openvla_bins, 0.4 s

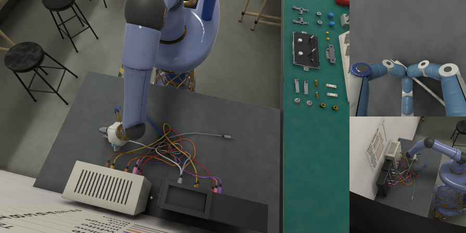R -261 82 823, -53 18 83, 80 42 42, 6, tips 0 -13 132, 7 3 133, -11 5 133. Base. Camera 809, 2 -39 -92

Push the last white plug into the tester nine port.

128 127 125 128 128 128 0 128 129 128 127 127 128 129 128 128 128 128 128
